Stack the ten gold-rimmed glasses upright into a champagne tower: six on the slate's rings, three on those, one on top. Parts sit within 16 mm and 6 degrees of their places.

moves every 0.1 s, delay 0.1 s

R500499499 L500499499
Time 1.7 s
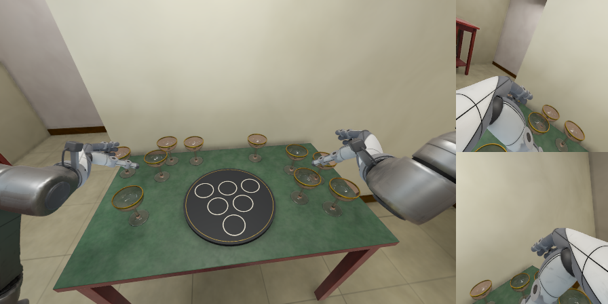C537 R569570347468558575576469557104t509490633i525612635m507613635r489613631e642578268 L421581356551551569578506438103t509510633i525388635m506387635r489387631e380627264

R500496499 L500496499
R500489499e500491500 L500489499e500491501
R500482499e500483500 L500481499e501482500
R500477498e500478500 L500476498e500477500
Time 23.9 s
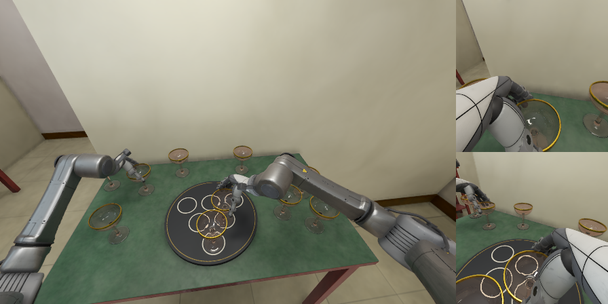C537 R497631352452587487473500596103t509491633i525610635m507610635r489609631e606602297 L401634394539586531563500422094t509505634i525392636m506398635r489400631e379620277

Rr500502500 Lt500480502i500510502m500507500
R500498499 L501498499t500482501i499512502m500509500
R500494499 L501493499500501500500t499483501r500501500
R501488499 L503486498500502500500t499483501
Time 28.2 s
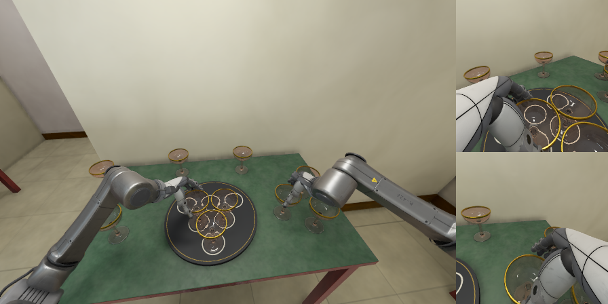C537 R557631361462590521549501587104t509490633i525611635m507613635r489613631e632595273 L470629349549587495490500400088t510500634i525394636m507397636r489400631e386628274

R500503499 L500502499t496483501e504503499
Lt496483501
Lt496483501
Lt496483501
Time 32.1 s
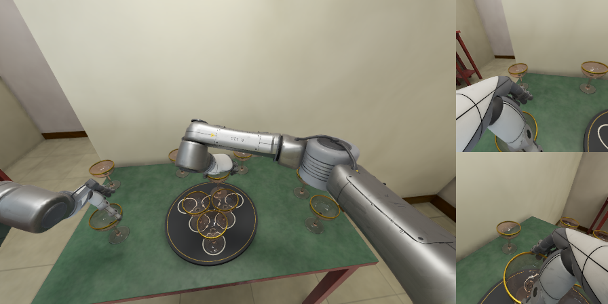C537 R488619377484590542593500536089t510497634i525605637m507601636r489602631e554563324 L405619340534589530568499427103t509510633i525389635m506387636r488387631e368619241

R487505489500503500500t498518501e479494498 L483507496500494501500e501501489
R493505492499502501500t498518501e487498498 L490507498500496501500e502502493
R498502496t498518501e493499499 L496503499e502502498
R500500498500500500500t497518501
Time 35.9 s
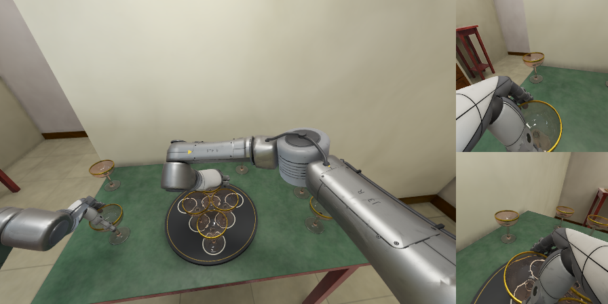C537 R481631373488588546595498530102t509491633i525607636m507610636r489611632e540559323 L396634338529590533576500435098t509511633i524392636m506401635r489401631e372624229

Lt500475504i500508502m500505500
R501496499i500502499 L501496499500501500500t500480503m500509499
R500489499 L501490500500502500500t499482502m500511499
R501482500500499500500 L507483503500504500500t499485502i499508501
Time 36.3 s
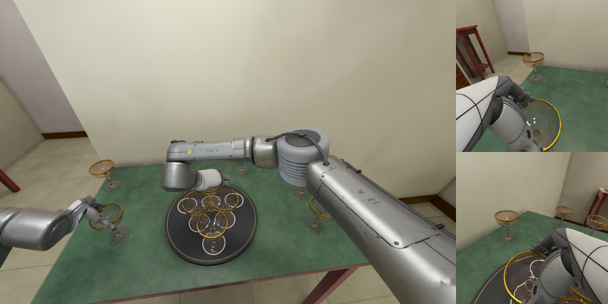C537 R481631373488588546595498530104t509490633i525608636m507612635r489613632e540559323 L396633338530590533575499434091t510504635i525394637m506398635r489400631e372624229

R504477503500497500500 L518481509500507500500t498485502
R511477513501494501500 L530483515500511501500t498485502e497498532
R519482525501491501500 L538485520501515501500t498484502i500505501e500499537
R526487536501489501500 L542488522500518500500t498484502e500498538
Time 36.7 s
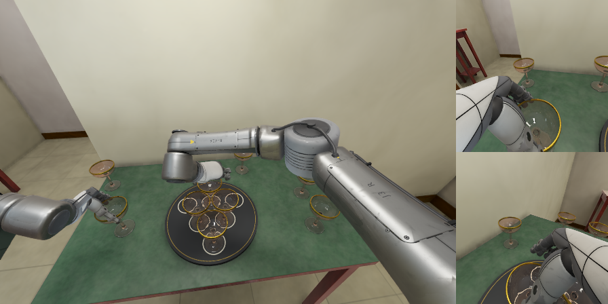C537 R482623375486588546594498533104t509490633i525608636m507612635r489613632e545553325 L401628341532590531570499428090t510504635i525396637m506399635r489400631e370622238

R531490541501486502500 L542491522500519499500t498484502m501511500e502497538
R533493544502484502500 L540492521500519499500t497484502e504498537
R534495545502483502500 L540492521501519500500t497485502e507498537
R534497545502483503500 L540492521501519500500t497485502e509498537
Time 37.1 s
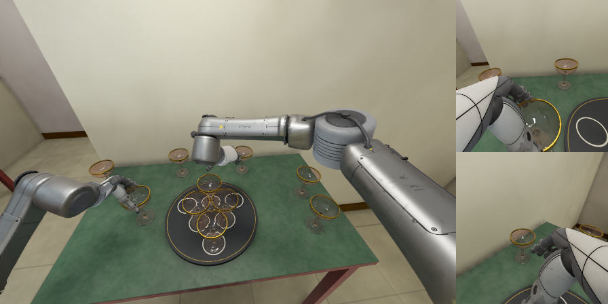C537 R495618393474587543585499553104t509490633i525608636m507612635r489613632e561549325 L421623351539590519546499411090t510504635i525396637m506399635r489400631e370620254

R534499546502483503500 L540493521501518499500t497485502e511497538
R533502545503484502500 L541493522501518499500t497485502e514498539
R531504543502485502500 L542494522500518500500t497485502e518498540
R528505538502488502500 L540495521500516500500t497484502e520498537
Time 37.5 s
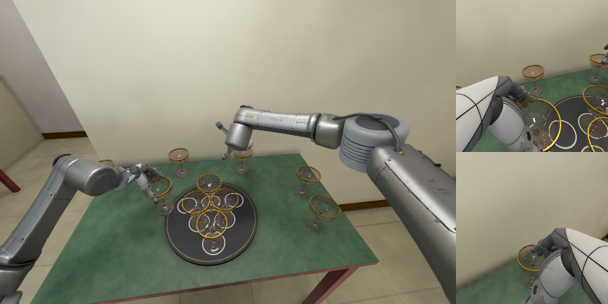C537 R508618413462585537569500572104t509490633i525608636m507612635r489613632e575551323 L438621360543590509519500402090t510504635i525396637m507399636r489400631e375619271

R524507531502491502500 L535496518501512499500t497485502e519499531
R518509522502493502500 L526499512501509499500t497485502e515501522
R511508513502496502500 L517503507501506499500t497485502
R506506506501498501500 L510503503t497485502
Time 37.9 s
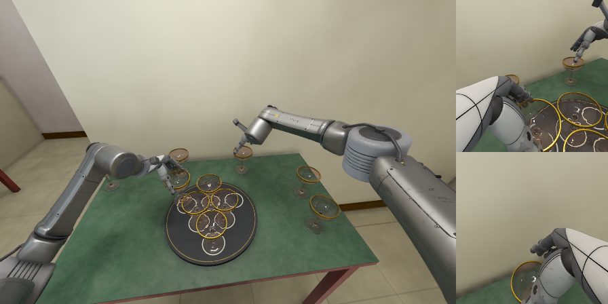C537 R517621426456584532558500581104t509490633i525608636m507612635r489613632e577558322 L452620367544590500501500400090t510504635i525396637m507399636r489400631e382618284

L504500501500501500500t496485502
Lt496485502
Lt496485502
R501500498 Lt496485502
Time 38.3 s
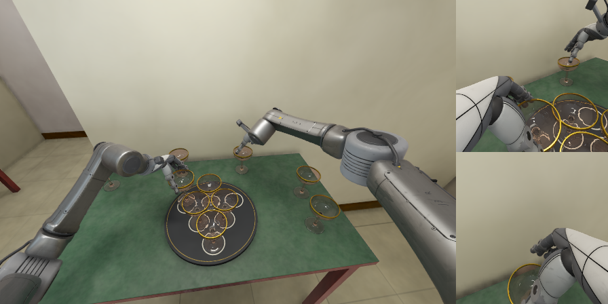C537 R519623429454583531556500583104t509490633i525608636m507612635r489613632e577560322 L455621369544590499497500400091t510504635i525396637m507399636r489400631e384618285

Lt496485502
Lt496485502
R500499498 Lt496485502
Lt496485502
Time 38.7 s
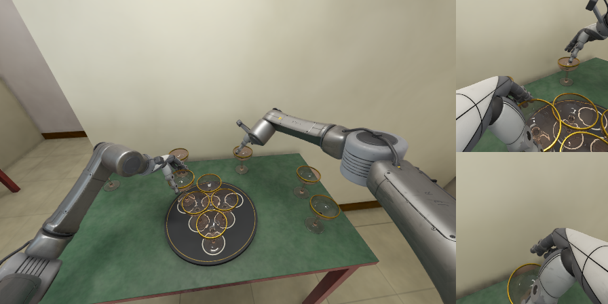C537 R519623429454583531556500583104t509490633i525608636m507612635r489613632e577560322 L455621369544590499497500400091t510504635i525396637m507399636r489400631e384619285

R501499498 Lt496485502
Lt496485502
Lt496485502
R501500498 L501499499t496485502
R501504498 L501504499t496485502
R500509498 L501509499500500501500t496485502
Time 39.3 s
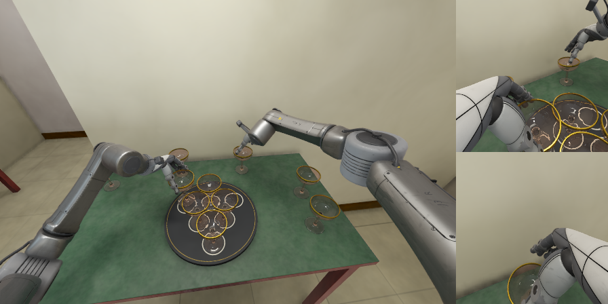C537 R519623429454583531556500583104t509490633i525608636m507612635r489613632e577560322 L455621369544590499497500400091t510504635i525396637m507399636r489400631e384619285

R500514498 L501512499500500502500t496485502
R501515498 L501513499500500502500t495485502
R501514498 L501513499500500502500t495485502
R501511498 L501510499t495485502e505505497
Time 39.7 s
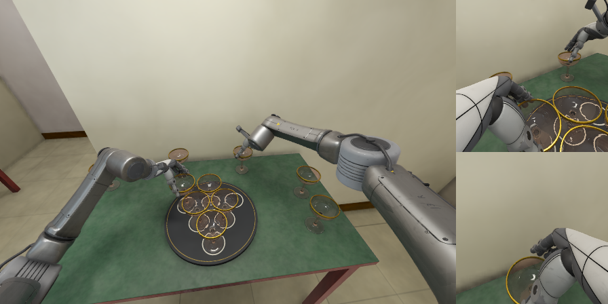C537 R519629429454583531556500583104t509490633i525608636m507612635r489613632e576563322 L455627369542591498497500400091t509505635i525396637m507399636r489400631e384620283

R501507498 L500506499t495485502
R500503498 L500503499t495485502
R500501498 Lt495485502m500510500
L501500499t495485502
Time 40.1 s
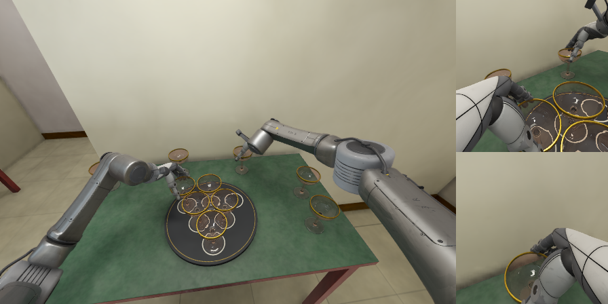C537 R519634429454583531556500583104t509490633i525608636m507612635r489613632e575566322 L455631369542591498497500400091t509505635i525396637m507399636r489400631e384622282

R501499498i500506498 Lt495485502
Ri500505498 Lt495485501i499506501
Ri500504499 L501499499t495485501
Lt495485501m500511499
Lt495485501i499507501m500511499r500501500
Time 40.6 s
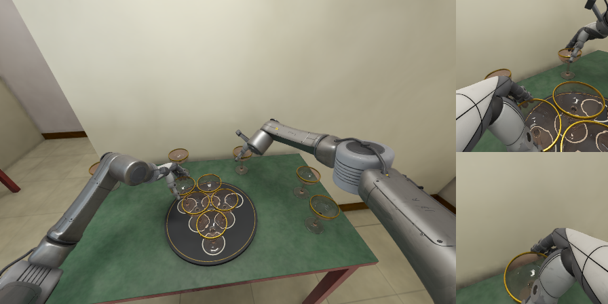C537 R519634429454583531556500583104t509490633i525610636m507612635r489613632e575566322 L455631369541591499497500400089t510504634i525397637m507399636r489400631e384622282

Lt495485501m500512499
Lt495484501
Lt495484501
Lt495484502m500510500
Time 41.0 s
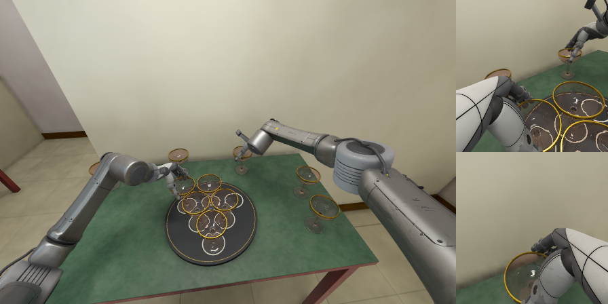C537 R519634428454583531556500583104t509490633i525612635m507612635r489613632e575566322 L455631369541591498497500400088t510504634i525398637m507400635r489400631e385622282

Lt495484502
Rt500502501 Lt495485502i499505501
R501500498t501505501i500497501m500497500r500496500 Lt498493501i500503501m500505500
R502501499501501501500t501506501i500495501m500495500r500495500 Lt500499500i500501500m500501500
R501501499t500503500i500496500r500496500 Lt500500499i500501500m500500499r500499500
R501500498t499496500i500500499m500495500r500496500 Lt500499500i500499500m500499500
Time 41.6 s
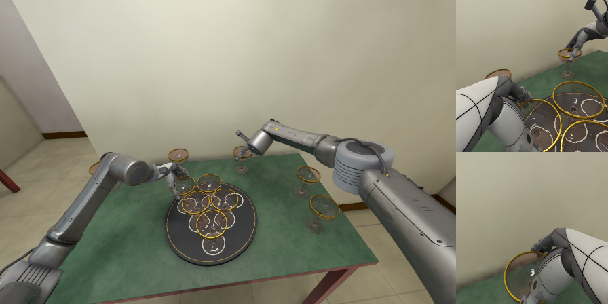C537 R519634429454583531556500583102t509493634i525610636m507611635r489611632e575566322 L455631369542591498497500400090t509505634i525397637m507400636r489400631e385622282

Ri500503500m500495500r500496500 Lt500500501m500499500r500498500
Rm500495500r500496500 Lt500501501i500499500m500498500r500497500
Rm500495500r500496500 Lt500503500i499499500m500495500r500494500
Rm500495500r500496500 Lt500502499i499496499m500491500r500491500
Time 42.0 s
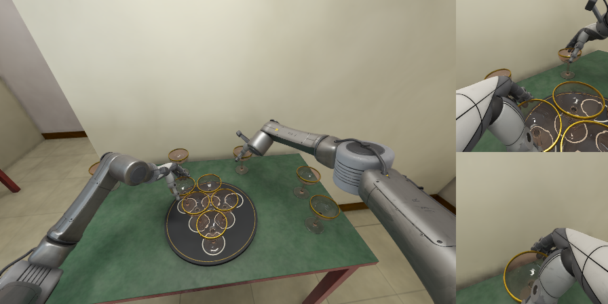C537 R519634429454583532557500582101t509491633i525611635m507604635r489605631e575566322 L455631369542591498497500400095t509508634i526395637m507398636r489399631e384622282

Rm500495500r500495500 Lt500503499i499494498m500491500r500491500
Rm500495500r500495500 Lt500501500i500494498r500494500
Rt500505502i500498501m500500499r500499500
Rt500513503i500494502m500499500
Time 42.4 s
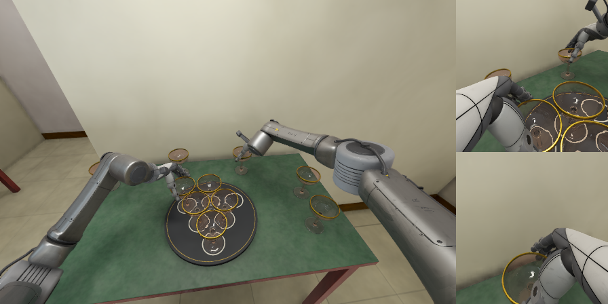C537 R519634429454583532557500582099t509489633i525611635m507598635r489599631e575566322 L455631369541591498497500400103t509511633i524391636m507388636r489388631e384622282

Rt501522504i499490503m500496500
Rt500522503i499489502m500491500
R501497498t499517502m500488499 L501495499
R501493498500499500500t498515501m500487499 L501489498
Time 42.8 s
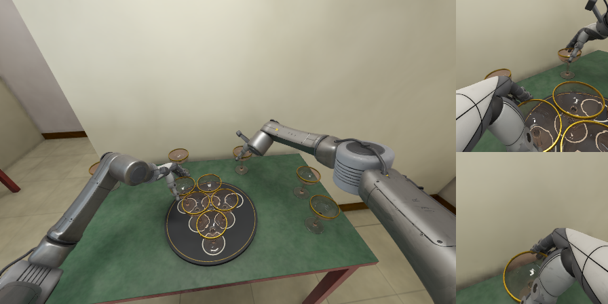C537 R519634429453583532557500582091t510497635i525607637m507602635r489599631e575566322 L455631369541591498497500400103t509510633i525391636m507387636r489387631e385622282

R500488496500498500500t498515501 L498482499500499500500
R499485492500496500500t498516501 L493478500500497500500
R498485486500493500500t498515502 L483479503501495499500e494492504
R497486479500491500500t497515502 L470483508501493499500e491493498
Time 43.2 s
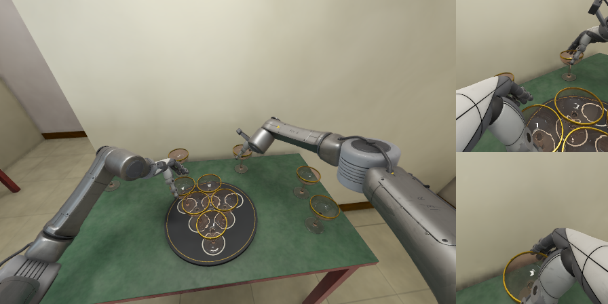C537 R518632428453583531555500584089t510498635i525604637m506601635r489599631e577564322 L454626369542591499498500400103t509510633i525391636m507387636r489387631e383619284

R496489473500489500500t497515502 L458487511501491499500e488493493
R495492470500488500500t497516501i500493501 L451490513501489498500e486493490
R495495469500487500500t497516501 L449493513501488498500e487494489
R495495471500487501500t497516501 L448495514501487498500e489494490
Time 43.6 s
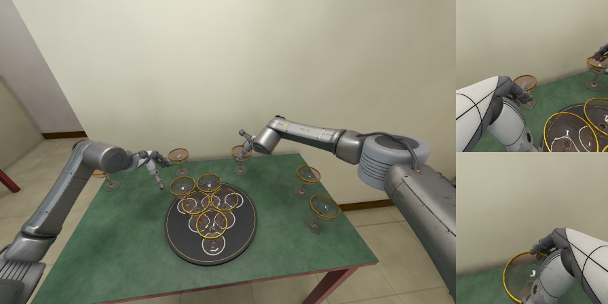C537 R517627419450583525543499590090t510497635i525604637m506601635r489599631e588560319 L440619374543590505510501400103t509510633i525391636m507387636r489387631e377616281

R495495472499487501500t496515502 L449496514501486498500e491495491
R495495473499486500500t496515502 L449497514502485498500e492496493
R495495473500486500500t496516502 L448498514502485498500e493496494
R495495473500486501500t496517501i500495501 L448498514501485498500e495496497
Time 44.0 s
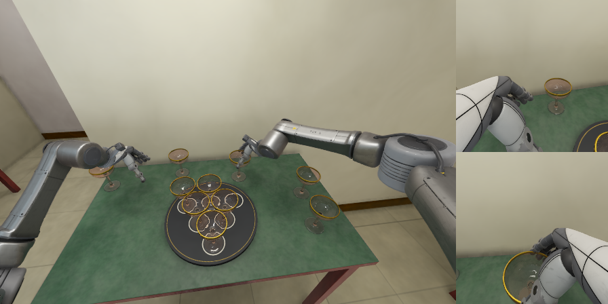C537 R513625405446583513522499597089t510497635i525604637m507600635r489599631e597559316 L414617382545588516532501405103t509510633i525391636m507387636r489387631e372613276

R495495473500487501500t496517501 L448498514502485498500e496495499
R495496473499487500500t496516501 L448500514502485499500e497496500
R494495471499486500500t495515502i500493502 L449502514501486499500e498496503
R494494471500486500500t495514502 L450503514501486498500e499495505
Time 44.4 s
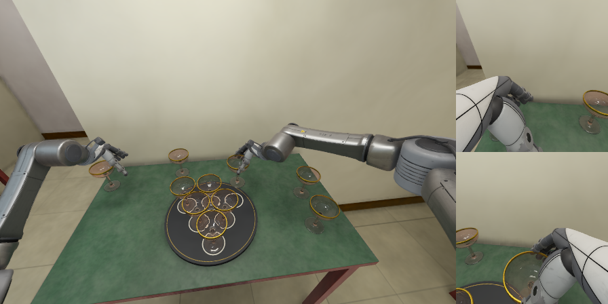C537 R511623395444583504506499600088t510498635i525604637m507601635r489599631e603559313 L394617388544586526549501413103t509510633i525391636m507387635r489387631e370611275

R494495471500488501500t495515501 L450503514502487498500e500495507
R495495473500489501500t495517501i499493501m500490500 L452505513502488499500e500494509
R495498476499491500500t495517501 L459506512501490500500e501495509
R496499480499493500500t495517502 L466507510501492500500e502495510
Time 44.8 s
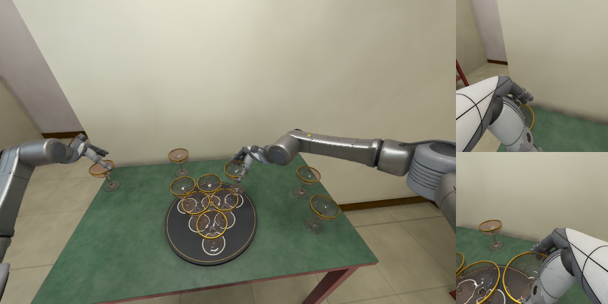C537 R508621382445583492485499599089t510496634i526604637m507600635r489599631e608560310 L369619396541584536566500425103t509510633i525391636m507387635r489387631e369609277

R497501485500495500500t495517502i500495501 L476508507501494500500e502497508
R499502490500497501500t495518502 L485508504e503500505
R500502494500498501500t495518502 L493505501500498501500
Rt495518502
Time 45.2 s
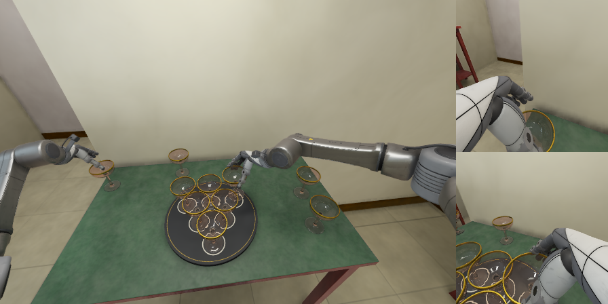C537 R506622375445583488477499597090t509495634i526603637m506599636r489599631e610561309 L357623400539583540572500431103t509510633i525391636m507387635r489387631e370607279

Rt495518502
Rt494518502
Rt494518502i499496501 L501499499
Rt494518502
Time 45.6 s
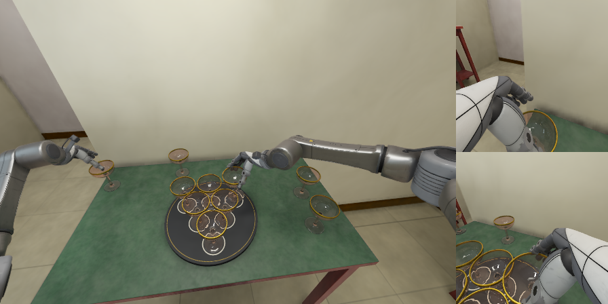C537 R506623375445583487476499597090t509495634i526603637m506599636r489599631e610562309 L357623400538583540573500432103t509510633i525391636m507387635r489387631e369607279

R501500499t494518501 L501500499
R501504499500500501500t494517501i499494501m501491499 L501504499
R501508500499500502500t494516501m501490499 L501509499501500500500
R501512501499500503500t493515501 L501513500
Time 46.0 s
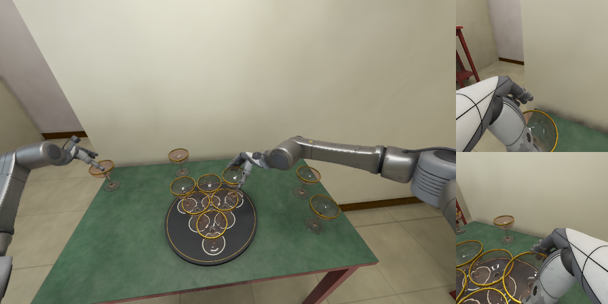C537 R506624375445582487476499597089t510497634i525604637m507600636r489599631e610563309 L357625400538583540573500432103t509510633i525391636m507387635r489387631e370608279

R501514501500500504500t493515501 L501516500
R502512500500500503500t493515501 L501514499
R502509499500500502500t493515501 L501510499
R501505499t493515501 L501506499
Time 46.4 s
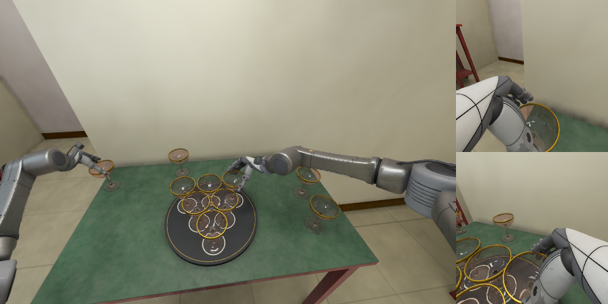C537 R506629376441580486476499597088t510498634i525604637m507600636r489599631e610570307 L357631400538583541573500432103t509510633i525391636m507387635r489387631e371610278

R500503499t493515501 L501503499
Rt493515501 L501501499
Rt492515501
Rt492515501
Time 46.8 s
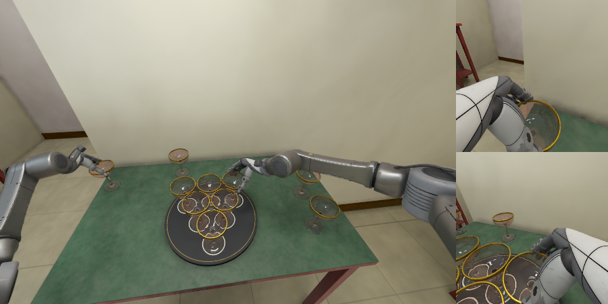C537 R506631376441579486476499597088t510498634i525604637m507600636r489599631e610573307 L357634401538583541573501432103t509510633i525391636m507387635r489387631e372611278

Rt492515501
Rt494510501i500496501m500493500 L501498499500500499500t500497501i500499500m500502500r500502500
Rt498503500i500499500m500498500 L501500498t501494501i500502500m500505500r500505500
Rt500500501i499500500m500501500 L501501498t501491501i500506500m500509500r500508500
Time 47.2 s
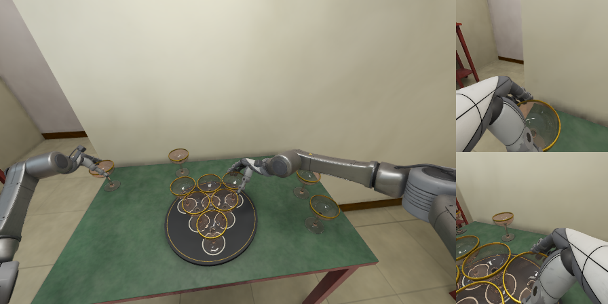C537 R506631376441579486476499597089t510497634i526604637m507600636r489599631e610573307 L357634401538583541573500432103t509509633i525391636m507388635r489388631e372611278

Rt500500501i500501500r500501500 Lt502490500i500509500m500510500r500510500e504503504
Rt500501500i500501500m500501500r500502500 Lt500501500i500499500m500499500r500505500
Rt500501500r500502500 Lt499495501i500502501m500498500
Rt500499499m500502500r500504500 Lt500486502i500507502m500501500
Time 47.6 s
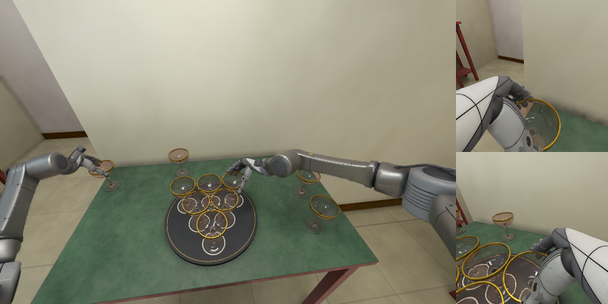C537 R506631376441579486476499597095t509494634i526607637m507603636r489600631e610572307 L357634400539583541573500432090t510502634i525395635m507397635r489397631e372612278

Rt499496499i499501500m500507500r500507500 Lt500480502i499511502m500505500
Rt499496499i499504499m500510500r500509500 L501497499t499483501i499512502
R501495498i499506498r500508500 L501491499t499484501i499515502m500506500r500501500
R501490497 L504484497500501500500t499484501
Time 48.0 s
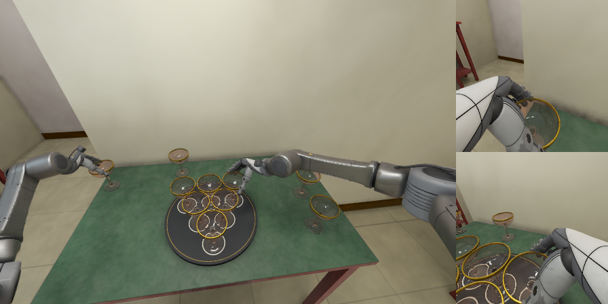C537 R506631376441579486476499597102t509491633i525607636m507610636r489608632e610573307 L357634400539583541573500432088t510499635i525393636m507396635r489398631e372612278

R501484497500501500500m499500499 L512476492500503500500t499484501
R503481498500502500500 L522470487500505500500t499484501m500505500
R508481499500504500500 L531467483501506500500t499484500e496499493
R515484501500505500500 L538467480500507500500t499484500e497501493
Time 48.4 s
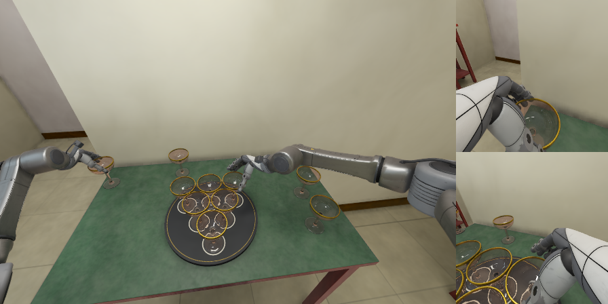C537 R507626376441579487477499597104t509490633i525610636m507612635r489613632e611568307 L362626398540583539570500429088t510499635i525394636m507396635r489398631e370610276

R523487502500507500500 L542468479500509500500t499484501e496499494
R529490503500509499500 L544470478500510499500t498484501e496498495
R534491503500511499500 L545471478500510499500t499483500i499515501m500506500r500503500e497497497
R537493503499512499500 L546473477500510500500t499482500e498497500
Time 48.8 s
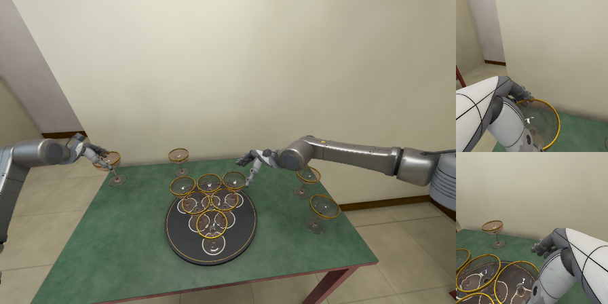C537 R514621377440579492486499599104t509490633i525610636m506612635r489613632e617560304 L377614390543583536563500423086t511498635i525395636m507397635r489398631e368610272

R537494503499513499500 L547475477499511500500t499482500i499514501e499497502
R536496502500513499500 L547476477499511499500t499481500e500497505
R534496503500513499500 L547478478500512499500t499481500e501497507
R533497503499513499500 L548479478500512499500t498482500e503498510
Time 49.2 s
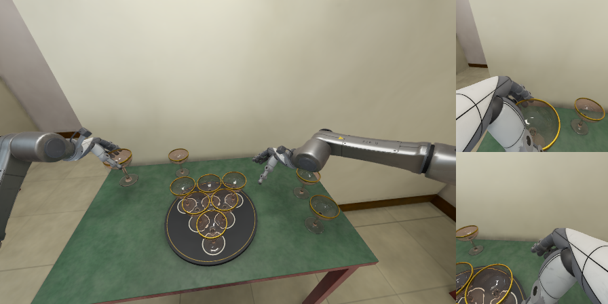C537 R531618380440580505507500600104t509490633i525610636m506612635r489613632e624554298 L399603379549583528550500413085t511498634i525396636m507398635r489401631e367609272

R533498503499513499500 L550480478500512500500t498482500e504498513
R534498503500514499500 L551482478500511500500t498481501e505497515
R533499502500514499500 L550483478500511499500t498481501e507497517
R532499502500513499500 L551484478499512499500t498481501e509498519
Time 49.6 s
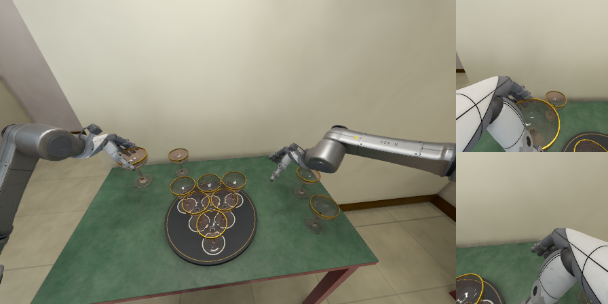C537 R546617382443581516527501596104t509490633i525610636m506612635r489613632e630553292 L419595370552583520535501406086t510499634i525396636m507398635r489401631e368608276

R533500503499513498500 L551486478500512500500t498482500e512498522
R533500503499513498500 L552488478500511500500t498481500e513499524
R535501503500513499500 L552490479500510499500t498481500e516499526
R535502503500513499500 L552490479500510499500t498482500e519499528
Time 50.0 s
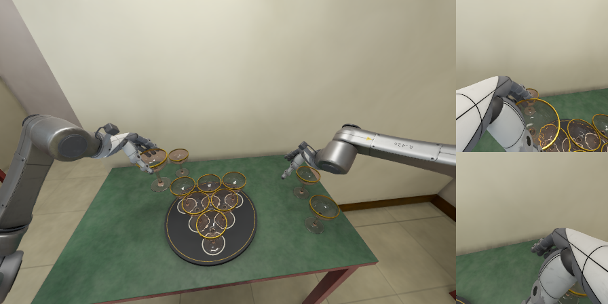C537 R558618384448582525544501590104t509490633i525610636m506612635r489613632e633553288 L438590361554583512521501402085t510499634i525396636m507398635r489401631e372607284

R535503504500513499500 L553492479500510500500t498482500e522499529
R534503504500512499500 L552495479500510500500t498481500e525500529
R530505503500510499500 L550497480500509499500t498481501e527501527
R526506502500508499500 L547499482499508499500t498481501e528502525
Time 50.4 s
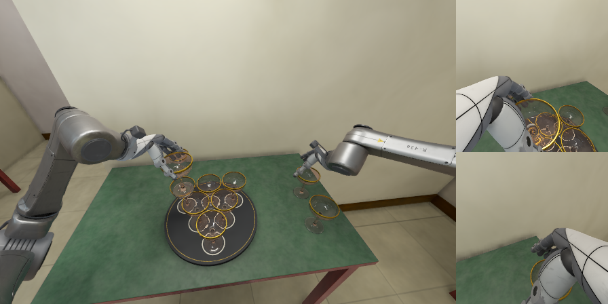C537 R574619386454582534560501580104t509490633i525610636m506612635r489613632e636553284 L461587352556583505507501400086t510499634i525396636m507398635r489401631e380606296

R521505502500506499500 L540501484500506499500t498481501e526503520
R515505501500505499500 L531503487500504500500t497481500m501505500e521504514
R509506500 L521504491500503500500t497481500
R505505500500502500500 L512503495500502499500t497481500
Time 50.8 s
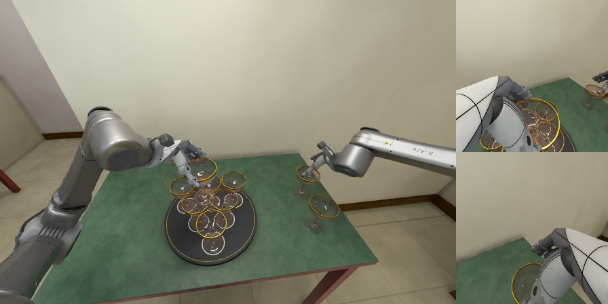C537 R585622387459583539569500573104t509490633i525610636m506612635r489613632e637554282 L479588344556583499497500400085t511499634i525396636m507398635r489401631e391607305

L505502497t497481500
Lt497481500
Lt497481500
Lt497481500
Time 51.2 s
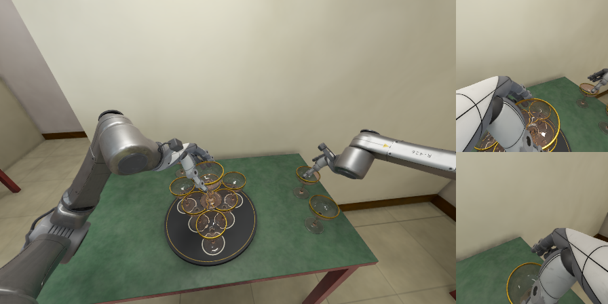C537 R587624388460583539571500571104t509490633i525610636m506612635r489613632e637555282 L484590343556582497495500400085t511499634i525396636m508398636r489401631e393609305

Lt497481501
L499499499t497481501
R498499499 L498499499t497481500
R498498500 L497499499t497482500
Lt497481500
Lt497481500
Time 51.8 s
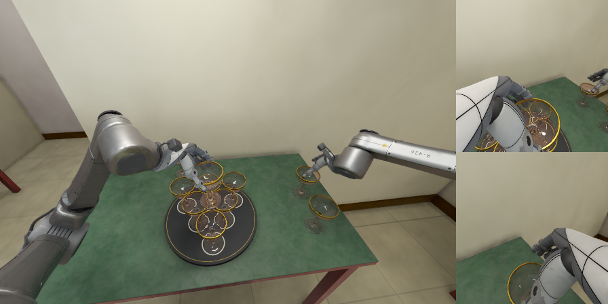C537 R586624388460583539571500571104t509490633i525610636m506612635r489613632e637555282 L484590343557582497495500400085t511499634i525396636m508398636r489401631e393609305

Lt497481500
L500499499t497481500
R499502499 L500502498500500501500t497481500
R499508498 L500507498500500502500t497481500
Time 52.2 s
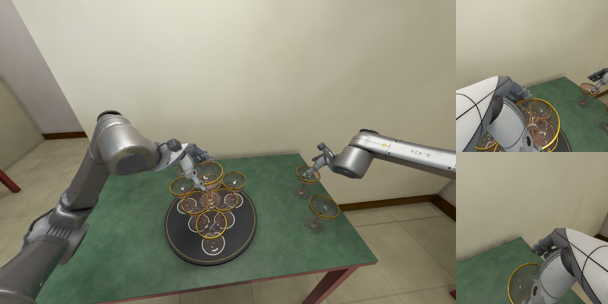C537 R586624388460583539571500571104t509490633i525610636m506612635r489613632e637555282 L484590343557582497495500400085t511499634i525396636m508398636r489401631e392609305

R500513498 L501512499500500502500t497481500
R500515499 L502515499501500503500t497481501
R499515499500500499500 L501514499501500503500t497481501e501508494
R499513498 L500512499t497481500e501508494
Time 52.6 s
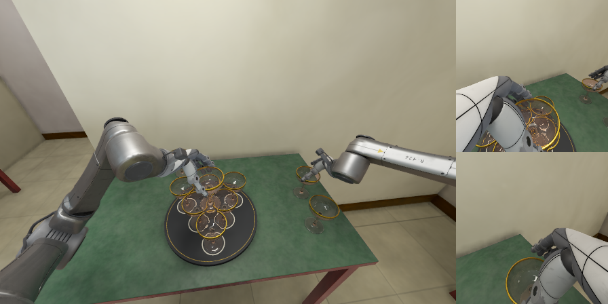C537 R587630388460583539571500571104t509490633i525610636m506612635r489613632e637558283 L484596343553585498495501400086t510499634i525396636m508398636r489401631e392610303

R500508498 L500509498500500501500t497481500e500506495
R500505499 L499505498t497481500
L499502499t497481500
R499500499 Lt497481500
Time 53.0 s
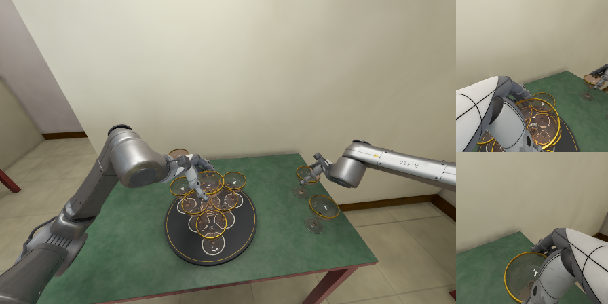C537 R587634388461583539571500571104t509490633i525610636m506612635r489613632e636560284 L484600343552585498495501400085t511499634i526396636m508398636r489401631e392613301

Lt497481500
Lt497481500
Rt500502500m500499500 Lt497482501
R500500499t501506501i500499500m500495501r500497500 L500500499t499492501i499506501m500502500
R500502499t501507501i500497500m500494501r500496500 Lt500499500i500499500m500499500
Rt501506500i500502499m500495500r500496500 Lt500501500r500499500
